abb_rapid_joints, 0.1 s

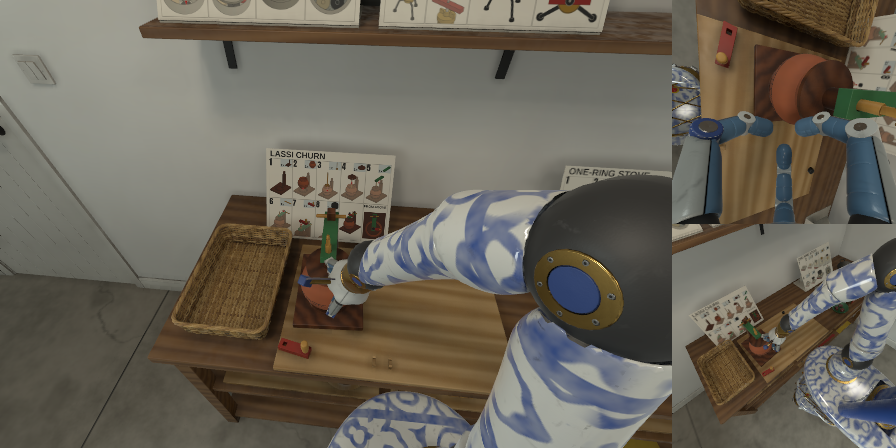R joints 8 8 37 139 -30 9 76, 412 184 217, 39 21 -90, 88 -38 29, 28, tips 0 -22 133, 19 11 133, -19 11 133. Torso joints 579. Base. Camera 20 158 826, 70 7 -71, 9 -100 0
MoveAbsJ [8.3,8.1,37.3,139.2,-29.9,9.5,76.4], vmax, fine, tool0;
g_MoveTo 27.8;
Set_thumb [0.0,-21.8,132.6];
Set_index [18.8,11.0,132.9];
Set_middle [-19.0,11.1,132.9];
Set_torso [579.2];
Set_base [0.0,0.0,0.0];

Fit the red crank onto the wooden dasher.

MoveAbsJ [1.5,15.2,37.2,138.3,-34.7,13.6,83.9], vmax, fine, tool0;
g_MoveTo 27.4;
Set_index [18.8,11.1,132.8];
Set_middle [-18.5,10.3,132.9];
